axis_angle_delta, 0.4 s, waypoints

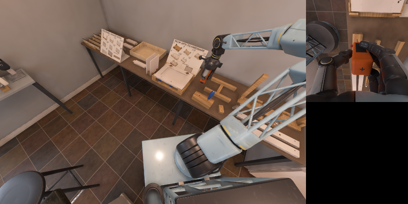R 618 -316 304, 1 -1 -100, 69 -72 2, 35, tips 0 -22 174, 30 15 176, 0 36 179, -30 -1 175. Base. Head -8 56. Camera 10 193 922, 56 -7 -83, -13 -99 0

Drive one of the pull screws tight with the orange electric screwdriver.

position: 9.9 10.5 3.3; rotation: -0.04 -0.59 0.81 1.3; gripper: 2.0; thumb: 0.0 2.7 -1.3; index: 0.0 -0.7 -0.3; middle: 0.0 -3.0 -1.0; ring: 0.0 -0.1 0.0
base: 0.0 0.0 0.0
